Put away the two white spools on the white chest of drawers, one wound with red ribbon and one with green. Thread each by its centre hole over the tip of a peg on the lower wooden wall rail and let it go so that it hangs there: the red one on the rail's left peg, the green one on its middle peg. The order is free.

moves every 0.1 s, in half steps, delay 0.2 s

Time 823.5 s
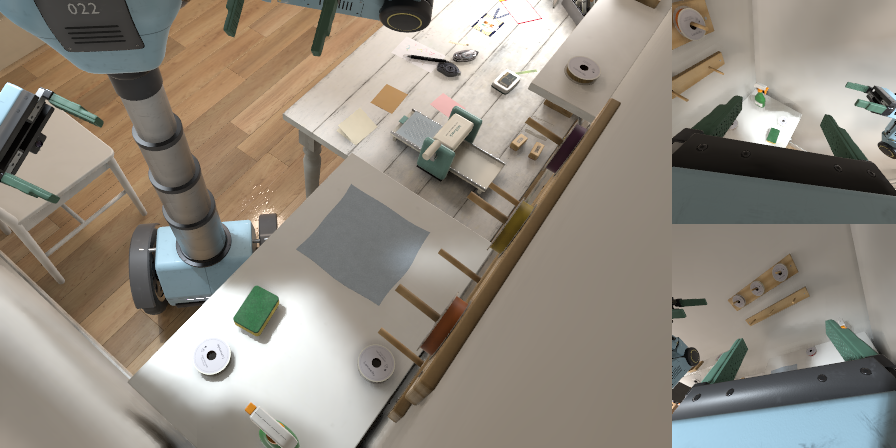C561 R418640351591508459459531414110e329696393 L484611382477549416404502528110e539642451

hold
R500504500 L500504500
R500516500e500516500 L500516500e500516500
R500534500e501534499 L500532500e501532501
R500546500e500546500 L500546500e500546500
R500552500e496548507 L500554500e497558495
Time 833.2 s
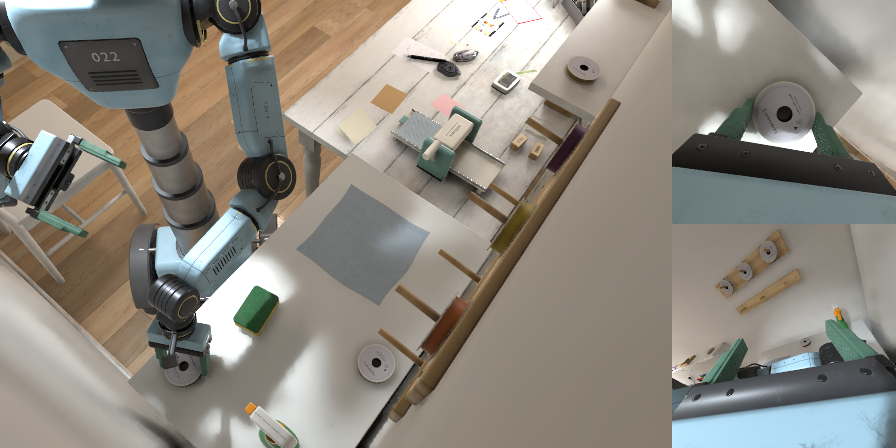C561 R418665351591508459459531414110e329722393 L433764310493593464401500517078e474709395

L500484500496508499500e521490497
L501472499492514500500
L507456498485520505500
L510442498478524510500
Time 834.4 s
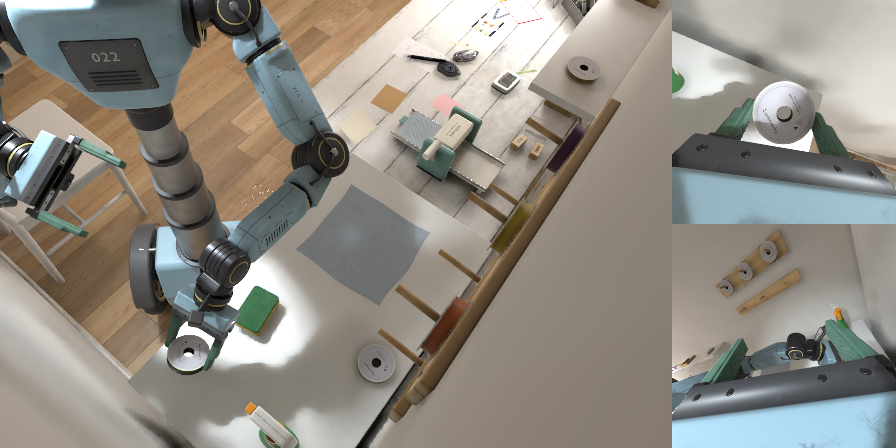C561 R418665351591508459459531414110e329722393 L441739311461569439413493549078e503705407

L558446519470504524500
L568444523470500524500
L575442527470494522500
L582444531470490519500
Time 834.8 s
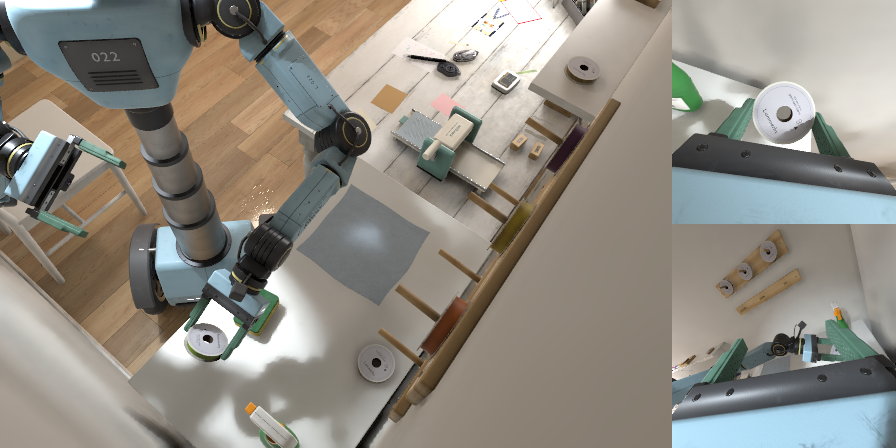C561 R418665351591508459459531414110e329721393 L452727314446546430418489556078e515704420

L590444532471484517500
L594446533473478516500
L591448533475474510500
L588452530478470507500
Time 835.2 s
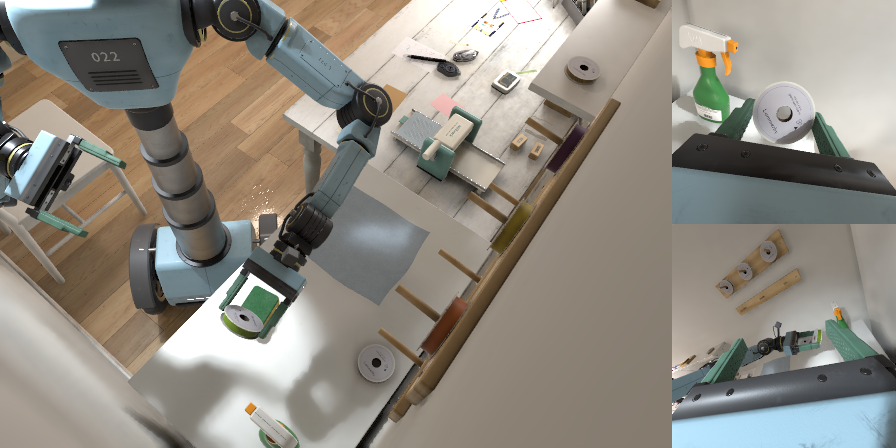C561 R418665351591508459459531414110e329721393 L470715321447521418415489552078e525698436

L584456529480468504500
L580460528483466504500
L575464524486464501500
L568468523489464498500
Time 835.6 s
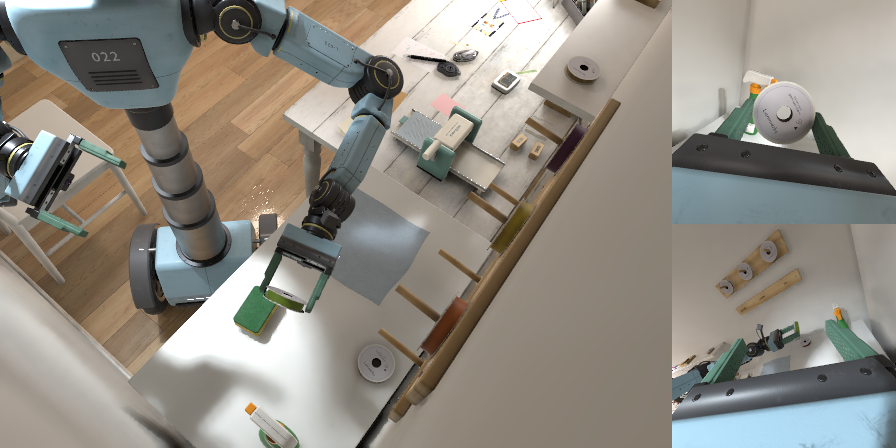C561 R418665351591508459459531414110e329722393 L490704328466504406406492534078e532691450

L564470522490462496500
L561470519490462496500
L556472518491462498500
L552474517493464496500
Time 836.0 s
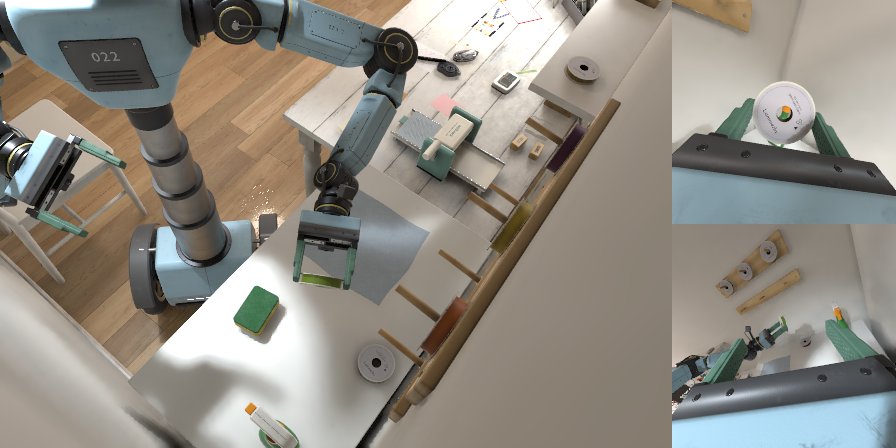C561 R418665351591508459459531414110e329721393 L505697333493495400400494508078e537679455

L548476516491464495500
L542476513491462495500
L540478512494462495500
L536478511494462495500
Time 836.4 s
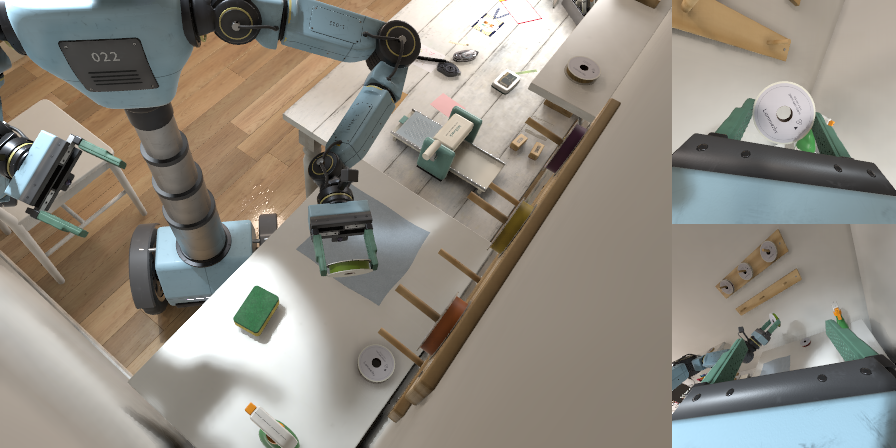C561 R418665351591508459459531414110e329721393 L517691337520489403402497480078e537677455

L533478511494462495500
L530480508494462495500
L529480507493462493500
L524480506493462493500e479542463
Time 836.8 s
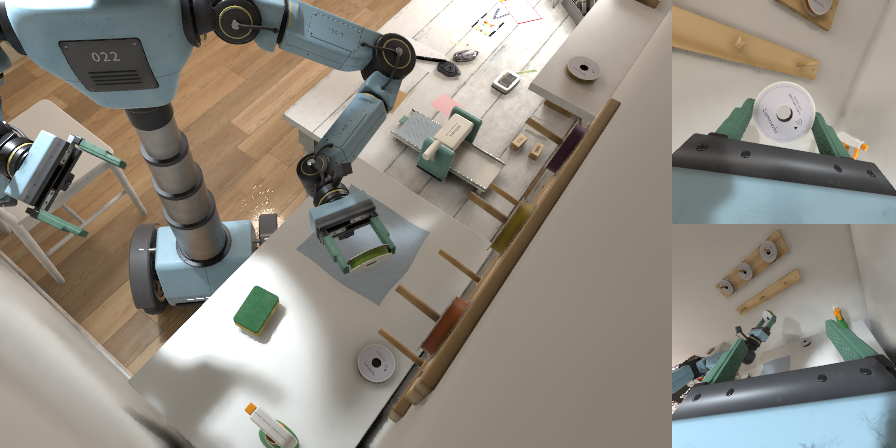C561 R418665351591508459459531414110e329721393 L525686340546484413412499453078e535683452

L519480506493464493500e476540460
L516484506493466493500
L512488505494474495500
L507492501496482496500
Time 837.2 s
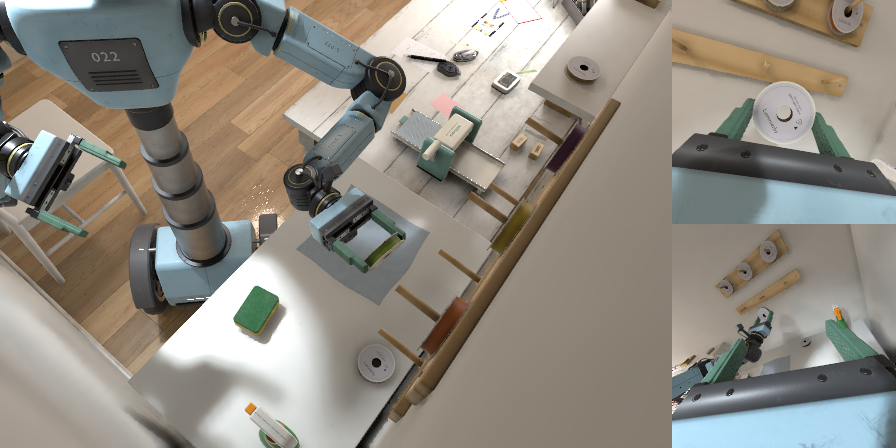C561 R418665351591508459459531414110e329721393 L531682341567477430428500431078e530693445

L503496500
L500498500500498500500
hold
hold
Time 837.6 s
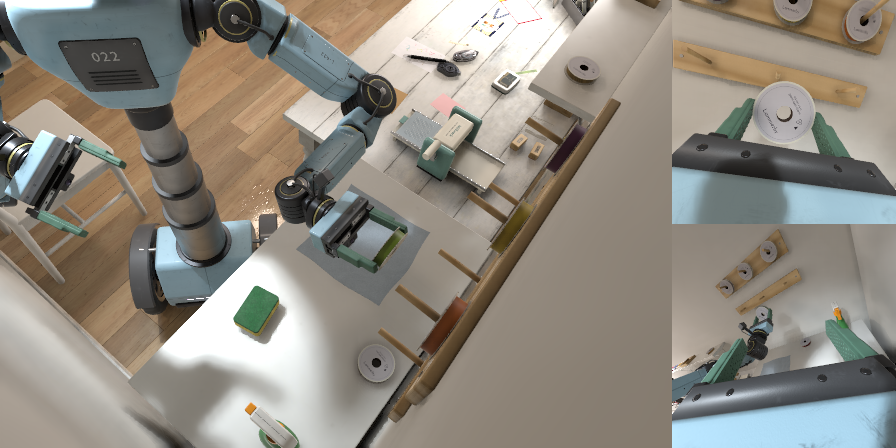C561 R418665351591508459459531414110e329721393 L532680342576473441439500421078e527698440

hold
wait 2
L506482503
L516460503
L527442500499498499500
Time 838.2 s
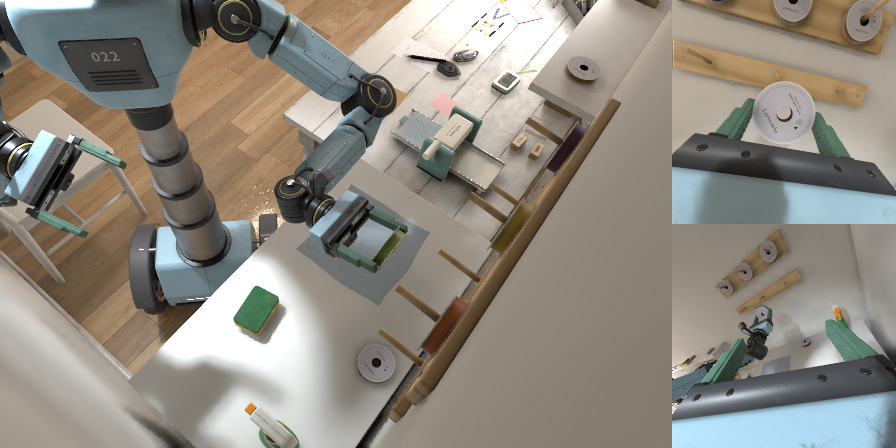C561 R418665351591508459459531414110e329721393 L532680342576473441439500421078e527698440

L537438495
L540452488
L540472482
L534488480
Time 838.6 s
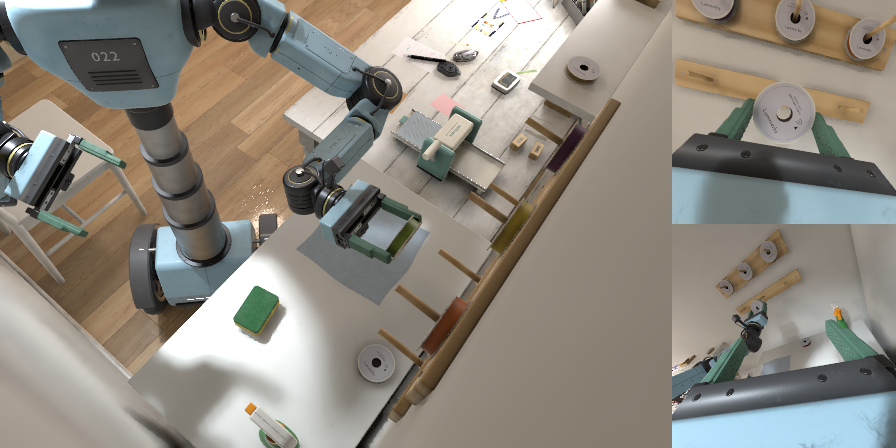C561 R418665351591508459459531414110e329721393 L538669342577472442440500420078e530692440

L527498479
L523504480
L522504482
L524504482
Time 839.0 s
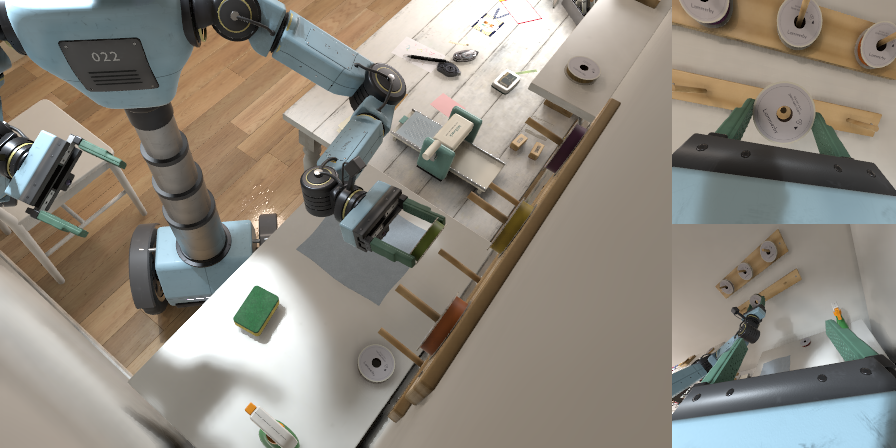C561 R418665351591508459459531414110e329721393 L545665337577472442440500420078e530690438

L526504480
L533506475
L538508472
L535508472
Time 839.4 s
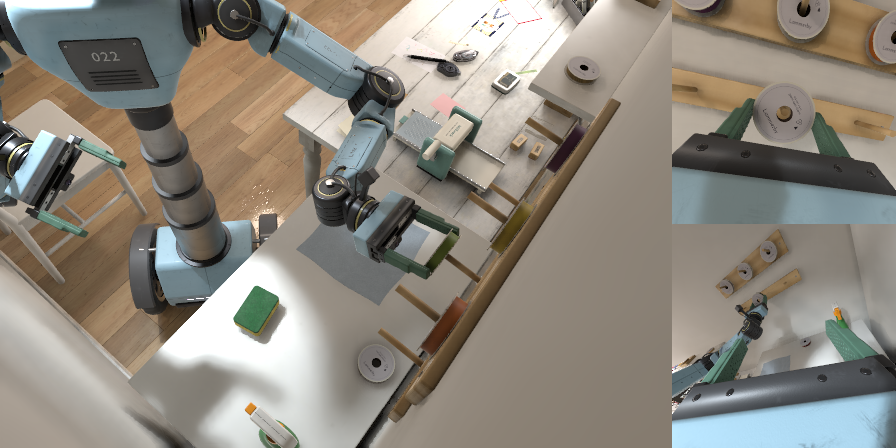C561 R418665351591508459459531414110e329721393 L551666333577472442440499420078e530691436

L530510476
L518506486
hold
hold
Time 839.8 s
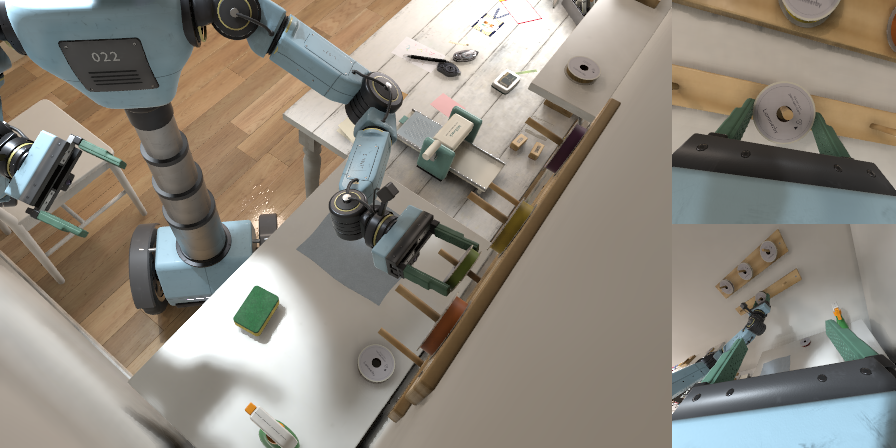C561 R418665351591508459459531414110e329721393 L558668327577472442440500420078e528691433

L499500501500500500526
L500500500
hold
hold
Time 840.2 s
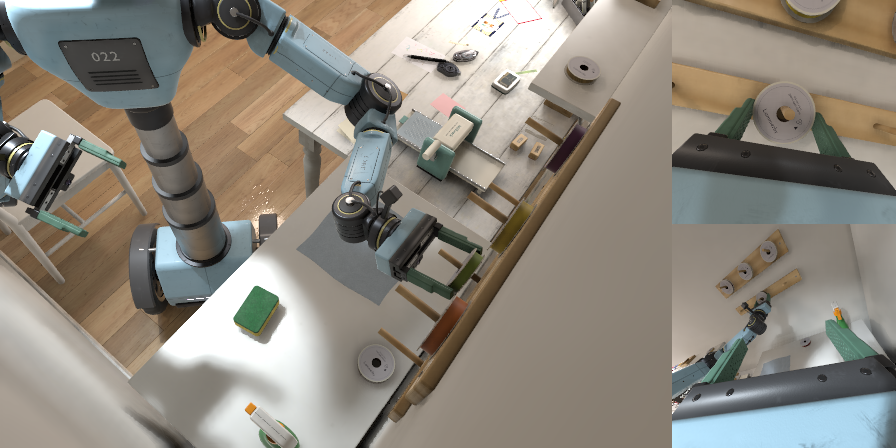C561 R418665351591508459459531414110e329721393 L559668327577472442439499420085e528691432

L497500503
L482500514
L462500528
L436506539501500501500
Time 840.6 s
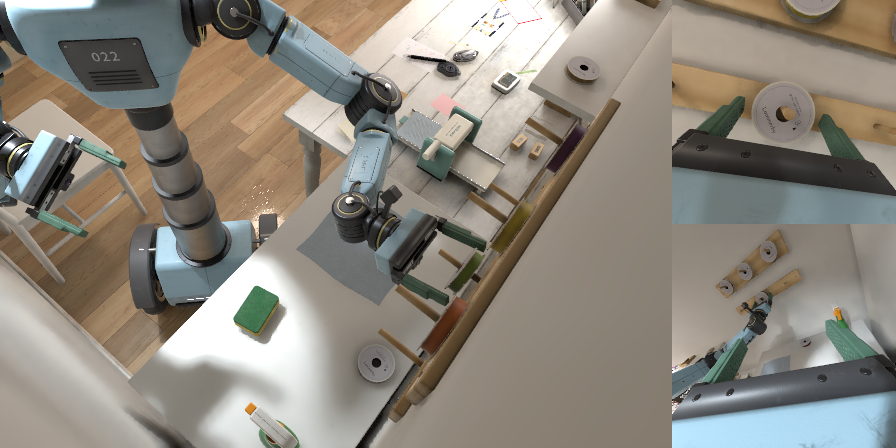C561 R418665351591508459459531414110e329721393 L559668327577472442439499420104e528691432

L419516546506500505500
L420534539516502515500
L431548524523504523500
L441562509527506527500
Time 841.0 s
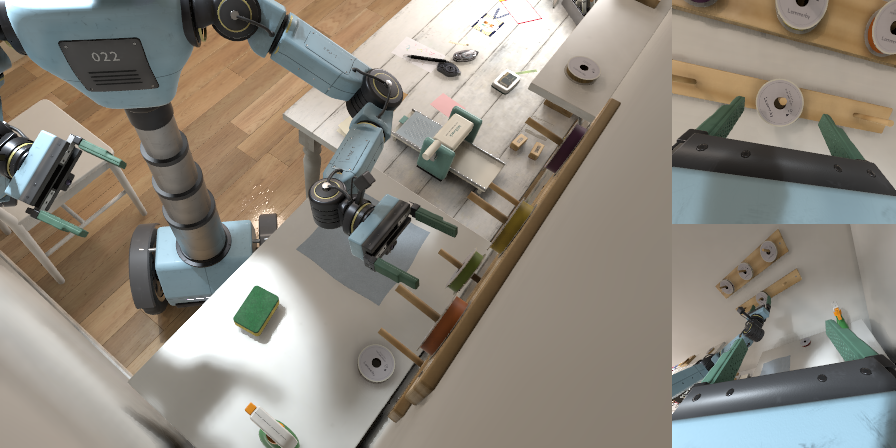C561 R418665351591508459459531414110e329721393 L546670335577475441439500421104e529692437

L450570499529506528500e491512489
L463574491527506527500
L469578483526506528500
L475582480526504528500
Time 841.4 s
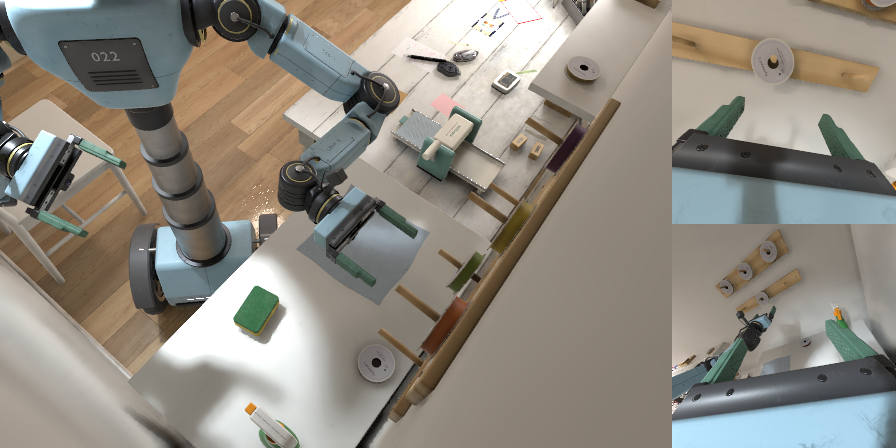C561 R418665351591508459459531414110e329721393 L533683338577501436436504424104e528695437

L480580477527504527500
L486578477527506527500
L490580475529506528500
L493580475529506528500
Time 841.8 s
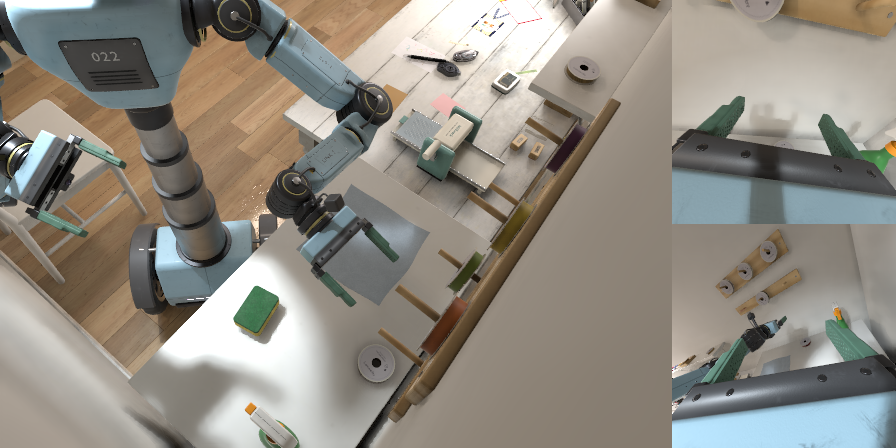C561 R418665351591508459459531414110e329721393 L527700334571529436432505427104e524699433

L496578475527506527500
L499578475527506527500
L500576473526506528500
L504576474526506528500
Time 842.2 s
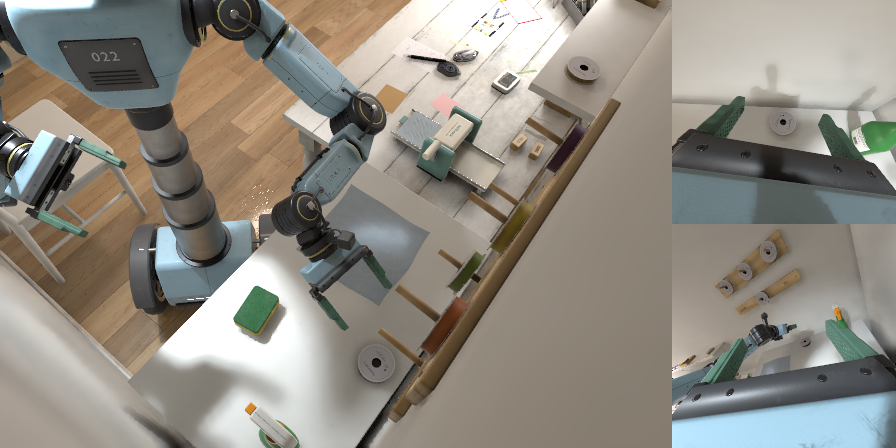C561 R418665351591508459459531414110e329721393 L525717328560556442428505431104e521701428

L507574474527506527500
L509574475527506527500
L511574475527506527500
L517578475526506525500
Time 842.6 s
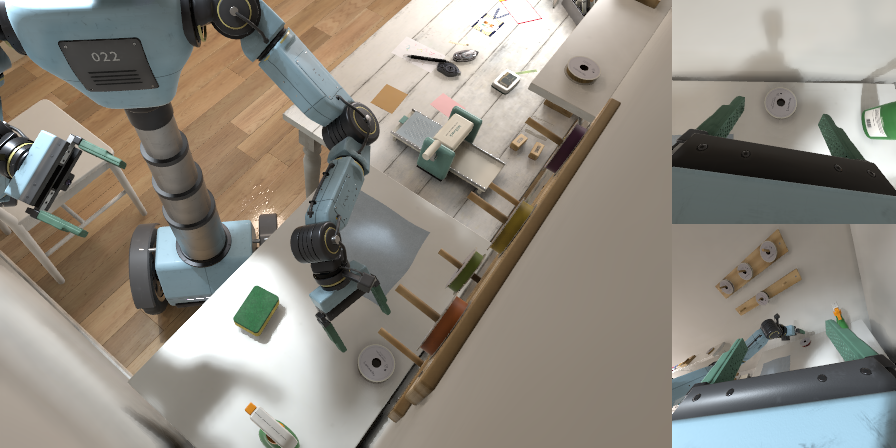C561 R418665351591508459459531414110e329721393 L526734322543577453424503435104e516701421

L521580473521504521500
L521566479511502512500
L517548483504502504500
L512524492
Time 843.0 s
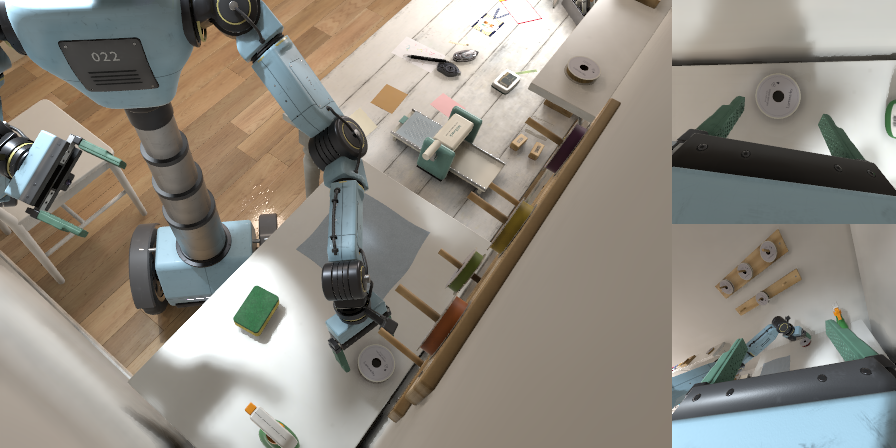C561 R418665351591508459459531414110e329721393 L529751316525591468421500439104e509699409

L505506497
hold
hold
hold
